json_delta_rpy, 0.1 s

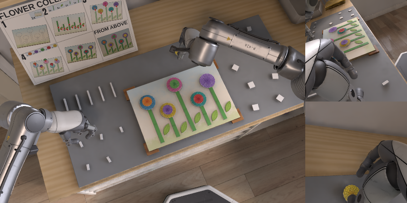R 766 -37 53, 11 26 -96, 92 -40 0, 21, tips 15 24 122, 17 77 123, 7 47 80, -11 44 71. L 484 363 150, -28 -5 -96, -18 98 0, 9, tips 17 -33 122, 18 -69 124, 7 -47 80, -11 -43 71. Base. Camera 250 194 1089, 31 -7 -95, -24 -97 0

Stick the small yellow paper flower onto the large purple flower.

{"right": {"position": {"x": 0.0, "y": 0.4, "z": -4.9}}}
